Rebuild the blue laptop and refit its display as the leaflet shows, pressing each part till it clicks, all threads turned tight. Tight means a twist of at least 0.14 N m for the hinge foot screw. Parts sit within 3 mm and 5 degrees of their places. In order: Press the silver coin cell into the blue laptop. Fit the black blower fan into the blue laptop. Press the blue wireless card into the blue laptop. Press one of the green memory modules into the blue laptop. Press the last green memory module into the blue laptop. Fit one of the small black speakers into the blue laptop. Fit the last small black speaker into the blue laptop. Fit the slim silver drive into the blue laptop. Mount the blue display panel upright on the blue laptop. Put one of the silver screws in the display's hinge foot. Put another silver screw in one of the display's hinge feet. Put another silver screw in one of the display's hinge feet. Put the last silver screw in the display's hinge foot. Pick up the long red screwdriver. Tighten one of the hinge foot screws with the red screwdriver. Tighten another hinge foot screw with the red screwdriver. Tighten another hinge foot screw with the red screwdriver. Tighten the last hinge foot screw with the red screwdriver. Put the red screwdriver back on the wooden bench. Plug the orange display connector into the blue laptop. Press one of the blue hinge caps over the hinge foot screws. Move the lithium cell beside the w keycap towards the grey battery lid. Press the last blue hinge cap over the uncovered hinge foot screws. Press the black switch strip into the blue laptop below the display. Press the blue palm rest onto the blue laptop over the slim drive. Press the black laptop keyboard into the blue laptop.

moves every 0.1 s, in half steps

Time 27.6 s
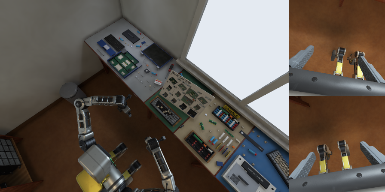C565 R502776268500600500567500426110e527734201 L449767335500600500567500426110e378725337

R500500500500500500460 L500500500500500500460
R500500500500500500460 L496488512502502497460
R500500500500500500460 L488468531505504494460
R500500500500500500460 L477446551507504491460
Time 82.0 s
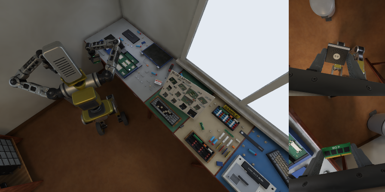C565 R359796484500600500407500462067e429727476 L285763434500600500593500538049e237731385

hold
hold
B500500499
B502500494
B504500486
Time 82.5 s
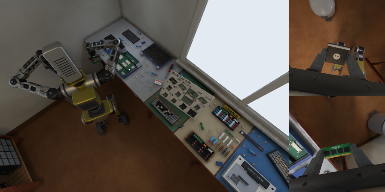C565 R360796484500600500407500463067e430727476 L286763434500600500593500537049e237731386

B506500477
L502500501 B508500469
B511500461
R502500501 B513499453
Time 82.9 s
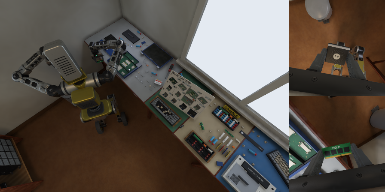C565 R368796487500600500404500471067e437727473 L290763444500600500596500529049e238731400

B514499446
R503500500 L502500501 B515499441
B517499435
B519499430
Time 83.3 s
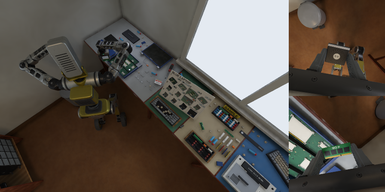C565 R386796491500600500401500488067e452727465 L302763462500600500599500512049e242731428

B520499425
B521498422
B521498419
B522498417
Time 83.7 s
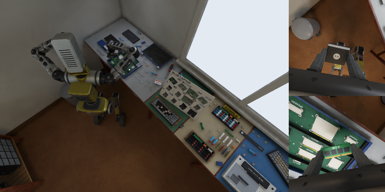C565 R410796491500600500401500511067e468727451 L321763483500600500599500488049e256731463

B522499416
B522499416
B522498417
R501500498 B521498419
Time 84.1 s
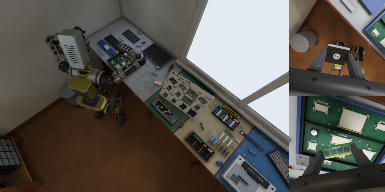C565 R436796485500600500407500536067e481727431 L347763499500600500593500464049e279731496

B521498422
B520499425
B519499429
B517499434
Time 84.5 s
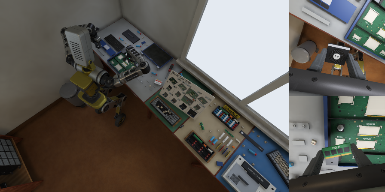C565 R457796474500600500417500556067e489728411 L374763508500600500583500444049e307731521

B516499439
R499500502 B514499446
B512499453
B510500460
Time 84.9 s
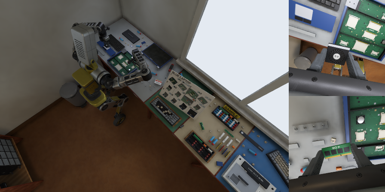C565 R470796464500600500427500569067e492728396 L394763510499600500572500431049e330731534

B509500468
B507500476
B504500484
R499500502 L497498500
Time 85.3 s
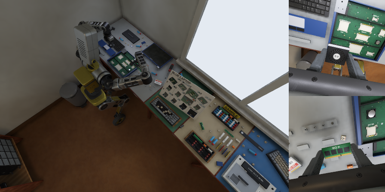C565 R476796458500600500433500574067e492728389 L404763510500600500567500426049e341731539

hold
hold
hold
hold
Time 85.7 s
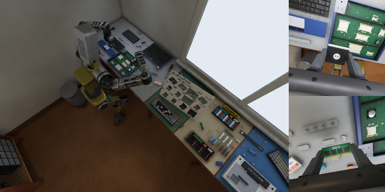C565 R475796458500600500433500574067e492728389 L403763510500600500567500426049e341731539

R486506479 L507526503
R472512458 L518556507
R464516443 L527580508
R461516440 L530592511
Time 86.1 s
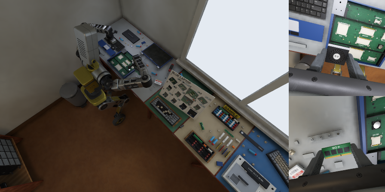C565 R470799449500600500433500574067e492729383 L407776512499600500567500426049e342735540

R464514448 L531600512
R473510460e499498469 L531600512
R485506478 L531596512
L530588511e520528501
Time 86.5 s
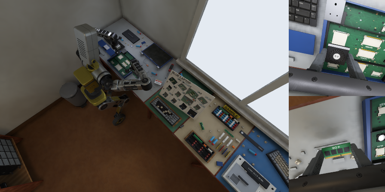C565 R465801442500600500433500574067e492729377 L413795514499600500567500426049e346744540

L522572510
L515552507
R500500500 L507526503
hold
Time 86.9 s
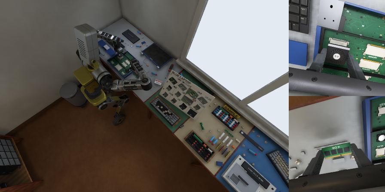C565 R465801442500600500433500574067e492729377 L417807516500600500567500426049e349748540

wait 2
L500500500
L500502500
L500516500
L502530501
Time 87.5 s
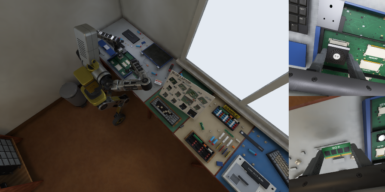C565 R465801442500600500433500574067e492729377 L417808516500600500567500426049e349749540

L502530501
L501522498
L500516497
L500516500
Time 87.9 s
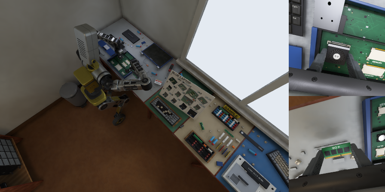C565 R465801442500600500433500574067e492729377 L417813516500600500567500426049e350751540

L502514501
L500516500
L500522500
L500528500
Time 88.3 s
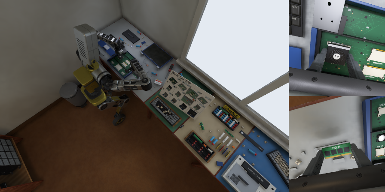C565 R465801442500600500433500574067e492729377 L417814516500600501567501425049e350752540

L500534500
L500538500
hold
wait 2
L500526500
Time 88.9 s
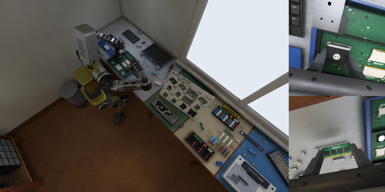C565 R465801441500600500433500574067e492729377 L417814516500600501567501425049e350752540

L500516500
L500506500
L502496501
L502494501
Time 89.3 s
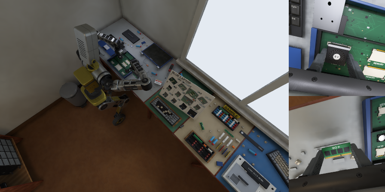C565 R465801442500600500433500574067e492729377 L417814516500600501567501425049e350752540

hold
hold
hold
L501496498
L501498498498498499510
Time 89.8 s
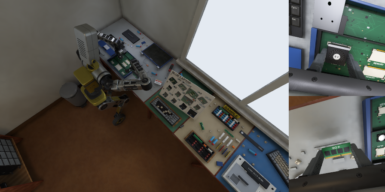C565 R465801442500600500433500574067e492729377 L417814516500600501566501425050e350752540

L500498500498498499507
L498500499499500502500
hold
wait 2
L500498500
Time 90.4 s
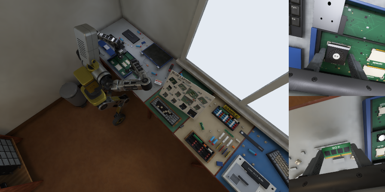C565 R465801442500600500433500574067e492729377 L417814516500600500567500425056e350752540

L500484500
L500466503500500500489
L504448508
L515440520
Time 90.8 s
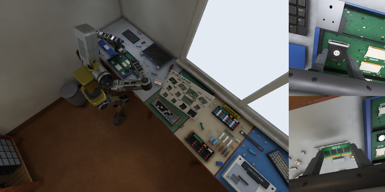C565 R465801442500600500433500574067e492729377 L418807517500600500567500425045e349749540

L535456549e524474499
L554478576
L564492590
L567498592
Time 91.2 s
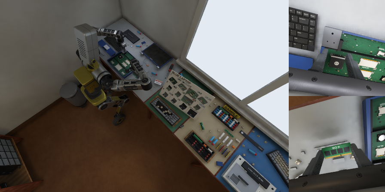C565 R465801442500600500433500574067e492729377 L428801531500600500567500425045e356746540

L567498592
L567498592
L563498588
L559500583503498500500
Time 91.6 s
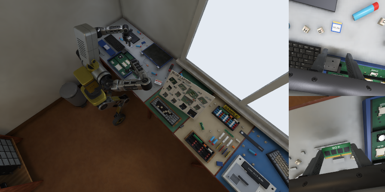C565 R465801442500600500433500574067e492729377 L440800548500600499567500426045e371746536

L544514563
R500500500502500501500 L528530538
L512528520
hold
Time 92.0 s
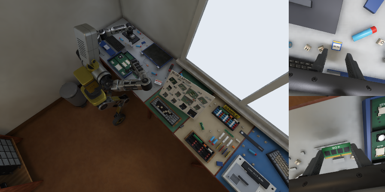C565 R465801442500600500433500574067e492729377 L448804560500600500567500426045e382748531

L502502501
hold
L500504500
L500520500
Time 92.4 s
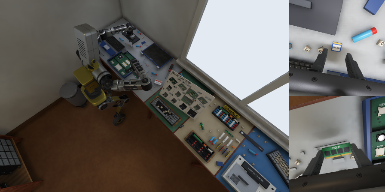C565 R465801442500600500433499574067e492729377 L448804560500600500567500426045e382748531

L500542500498498499500e498514499
L500554500
L499548502500498500500
L500536500
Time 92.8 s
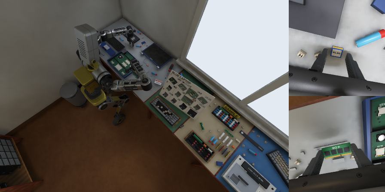C565 R465801442500600500433499574067e492729377 L448814560500600500568500427045e383752530

L501526498
L500514500
hold
hold
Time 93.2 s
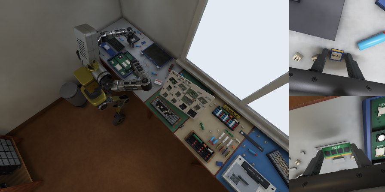C565 R465801442500600500433499574067e492729377 L448817560500600500568500427044e383754530

L500504500500500500460
L500504500500500500460
L500504500500500500470
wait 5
L499484502
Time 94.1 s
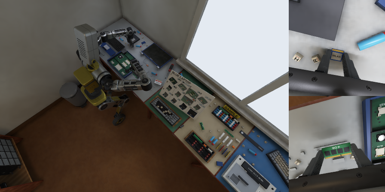C565 R465801442500600500433499574067e492729377 L448817560500600500568500427028e383754530

L498462499
L501434493
L503424477
L503442441e482468513
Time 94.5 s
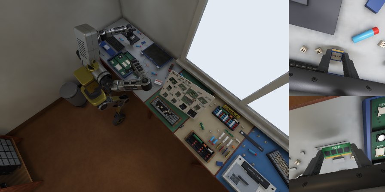C565 R465801442500600500433499574067e492729377 L449805558500600500568500427028e381749531

L506470405e480478512
L508488384499502502500
L509496379
L509498379
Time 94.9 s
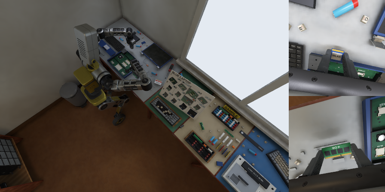C565 R465801442500600500433499574067e492729377 L450801535500600501568501426028e378746533

L509500379
L511498378498502499500
L511498378e532496482
L509498379
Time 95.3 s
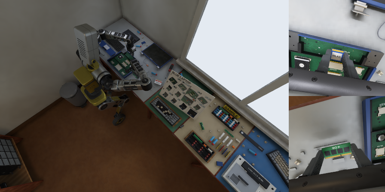C565 R465801442500600500433500574067e492729377 L453801509500600500567500426028e383746530

L511498381
L511500383
L509506392
L506526425500502500500
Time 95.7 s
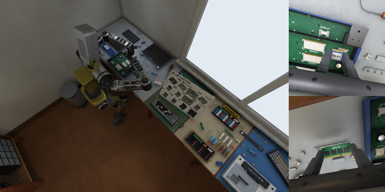C565 R465801442500600500433500574067e492729377 L455801484500600500567500426028e394747523

L503542464
L500534490
hold
L500502500
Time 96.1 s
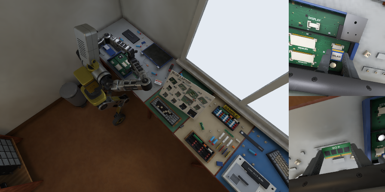C565 R465801442500600500433499574067e492729377 L455807480500600500567500425028e396750521

L500500500
L500502500
L500516500e500498500
L498530499499500502500e502510497
L498528499e502512497
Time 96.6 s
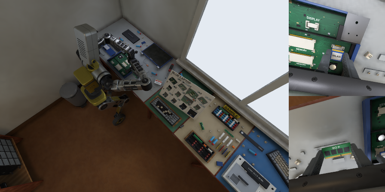C565 R465801442500600500433499574067e492729377 L455810480500600500567500425028e396751521

L500518500
L502512501
L500514500
hold
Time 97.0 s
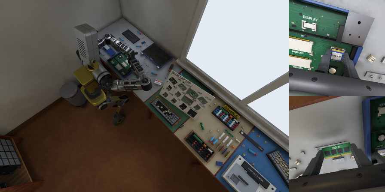C565 R465801442500600500433499574067e492729377 L455813480500600500567500425028e396753520

L500504500500500500510
L500504500500500500507
hold
hold
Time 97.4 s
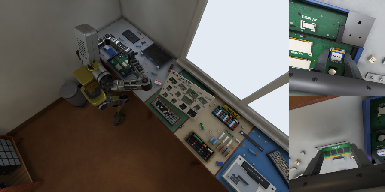C565 R465801442500600500433499574067e492729377 L455814480500600500567500425038e396753520

L500498500
L500490500
L500484500
L500488500
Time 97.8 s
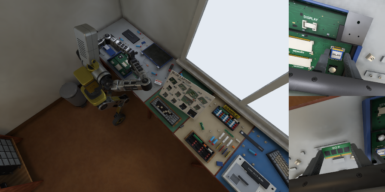C565 R465801442500600500433499574067e492729377 L455813480500600500567500425035e396752520

L500496500500500500464
L498500499
hold
hold
hold
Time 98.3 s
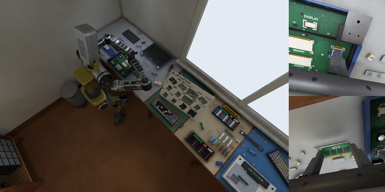C565 R465801442500600500433499574067e492729377 L455812479500600500567500425000e396752521

L500506500
L500510500
L500508500
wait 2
L500508500
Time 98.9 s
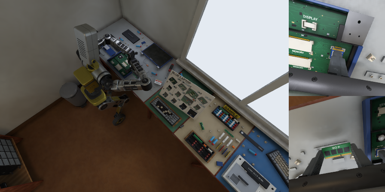C565 R465801442500600500433499574067e492729377 L455813479500600500567500425000e396752520

L500514500
L500520500
L498526499
L498532499
L498538499
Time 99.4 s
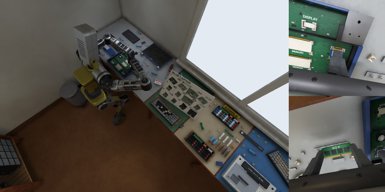C565 R465800442500600500433500574067e492729377 L455814479501600500567500425000e396753520

hold
hold
L500528500
L500520500
L500512500
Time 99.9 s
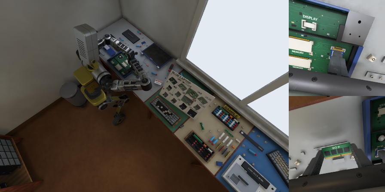C565 R465801442500600500433500574067e492729377 L455814479500600500567500425000e396753520

L500504500
L500502500
hold
hold
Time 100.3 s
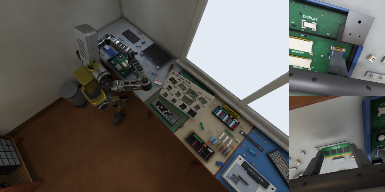C565 R465801442500600500433499574067e492729377 L455814479500600500567500425000e396753520

L500488500
L500472500
L500448503
L497432507500498500540
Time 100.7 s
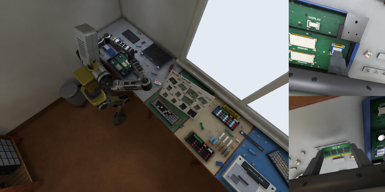C565 R465801442500600500433499574067e492729377 L455806480500600500567500426000e396750521

L491426521500482500540e489458514
L486428537500466500538e475458521
L482422552500454500500e467456525
R498502506 L479418562499446502500
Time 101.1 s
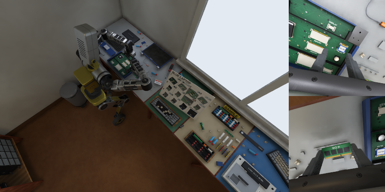C565 R465801442499600500433499574067e492729377 L451789489500600500584500446045e391741525

R486500530 L476412565499444502500
R474498558 L475412567502444501500
R460500586 L475414567502444501500
R454500602e484490620 L476414565500444500500e460444512
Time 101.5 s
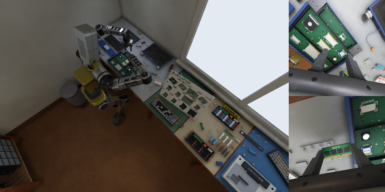C565 R458801456500600500433500574067e492728391 L446770503500600500599500485045e382732530

R449500608e473492624 L476414565500444500500e458434505
R448498610e463498617 L476414565502444501500e460432499
R450498611e457506612 L477418564502448501500e465438493
R451498609e449510605 L478424559500452500500e469438488
